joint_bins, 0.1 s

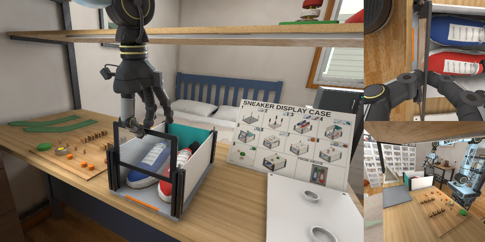R joints 11 -6 -6 113 4 67 -33, 521 -116 245, 13 4 -99, 95 26 14, 0, tips 0 -10 175, 30 95 176, 0 9 177, -30 94 176. Torso joints 271. Base. Camera 240 -482 421, 73 61 -31, 65 -76 6

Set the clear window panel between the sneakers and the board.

128 130 128 135 129 119 127 0 128 128 128 128 128 128 128 128 128 128 128 128 128 128 128 128
